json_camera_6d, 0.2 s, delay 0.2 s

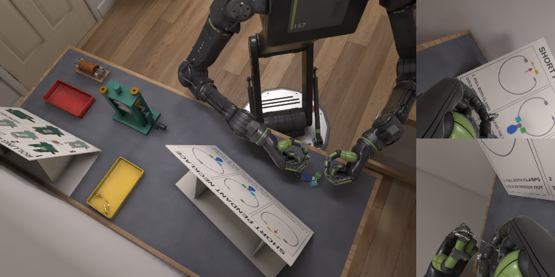R 299 52 939, 99 -1 -11, 1 100 0, 0, tips 18 36 106, 19 53 108, 7 45 63, -10 43 56, -22 42 51. L 322 89 901, -99 9 13, -8 -99 10, 0, tips 17 -39 105, 19 -51 108, 7 -45 62, -10 -42 56, -22 -41 51. Base. Camera 1871, -12 -41 -90
{"right": {"position": [0.299, 0.052, 0.939], "rotation": [-0.110, -0.004, -0.994, 0.007, 1.000, -0.005], "gripper": 0.000, "thumb": [0.018, 0.036, 0.106], "index": [0.019, 0.053, 0.108], "middle": [0.007, 0.045, 0.063], "ring": [-0.010, 0.043, 0.056], "little": [-0.022, 0.042, 0.051]}, "left": {"position": [0.322, 0.089, 0.901], "rotation": [-0.140, -0.090, -0.986, -0.075, -0.992, 0.101], "gripper": 0.000, "thumb": [0.017, -0.039, 0.105], "index": [0.019, -0.051, 0.108], "middle": [0.007, -0.045, 0.062], "ring": [-0.010, -0.042, 0.056], "little": [-0.022, -0.041, 0.051]}, "base": [0.000, 0.000, 0.000]}

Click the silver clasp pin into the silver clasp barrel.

{"right": {"position": [0.305, 0.058, 0.938], "rotation": [-0.122, -0.011, -0.992, 0.003, 1.000, -0.011], "gripper": 0.000, "thumb": [0.021, 0.056, 0.095], "index": [0.024, 0.033, 0.091], "middle": [0.007, 0.045, 0.063], "ring": [-0.010, 0.043, 0.055], "little": [-0.021, 0.041, 0.052]}, "left": {"position": [0.322, 0.088, 0.901], "rotation": [-0.139, -0.072, -0.988, -0.077, -0.994, 0.083], "gripper": 0.000, "thumb": [0.021, -0.059, 0.092], "index": [0.023, -0.032, 0.092], "middle": [0.007, -0.045, 0.062], "ring": [-0.011, -0.042, 0.056], "little": [-0.021, -0.041, 0.052]}, "base": [0.000, 0.000, 0.000]}
